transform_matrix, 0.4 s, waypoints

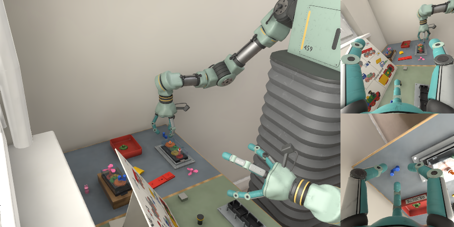R 477 -379 37, -1 0 -100, 78 63 0, 54, tips 0 -34 146, 30 18 146, -31 18 147. L 483 156 232, 44 -90 -7, -87 -44 23, 142, tips 0 82 147, 71 -41 147, -71 -41 147. Base. Camera 895 666 723, -34 -81 -47, -92 38 1
right matrix: -0.628 0.778 -0.006 0.477 0.778 0.628 0.004 -0.379 0.007 -0.002 -1.000 0.037; gripper: 0.054; thumb: 0.000 -0.034 0.146; index: 0.030 0.018 0.146; middle: -0.031 0.018 0.147
left matrix: 0.234 -0.868 0.438 0.483 0.039 -0.441 -0.896 0.156 0.971 0.227 -0.069 0.232; gripper: 0.142; thumb: 0.000 0.082 0.147; index: 0.071 -0.041 0.147; middle: -0.071 -0.041 0.147
base: 0.000 0.000 0.000

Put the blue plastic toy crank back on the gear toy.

right matrix: -0.671 0.741 -0.002 0.477 0.741 0.671 0.005 -0.378 0.005 0.002 -1.000 0.028; gripper: 0.033; thumb: 0.000 -0.024 0.146; index: 0.020 0.012 0.146; middle: -0.020 0.011 0.146
